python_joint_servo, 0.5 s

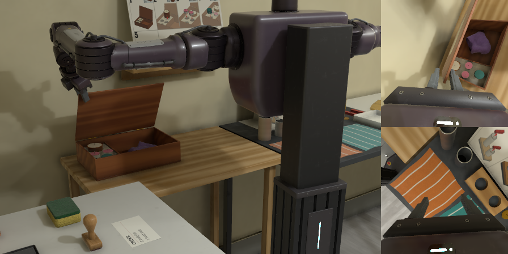R joints 112 88 -117 104 -76 8 -137, 410 -420 964, 9 19 -98, 90 -43 0, 81. L joints 100 96 -93 93 -63 16 -156, 501 507 1071, 55 -26 -79, -80 -43 -42, 25. Torso joints 767. Camera -1015 701 1426, 89 -35 -30, -37 -93 -1
right.servo_j([1.948, 1.534, -2.043, 1.822, -1.330, 0.147, -2.398])
right.gripper.move(0.081)
left.servo_j([1.751, 1.676, -1.628, 1.625, -1.093, 0.284, -2.729])
left.gripper.move(0.025)
torso.move(0.767)

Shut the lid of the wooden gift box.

right.servo_j([1.951, 1.533, -2.041, 1.822, -1.334, 0.148, -2.397])
left.servo_j([1.702, 1.829, -1.641, 2.039, -1.137, -0.170, -2.632])
left.gripper.move(0.033)
torso.move(0.766)
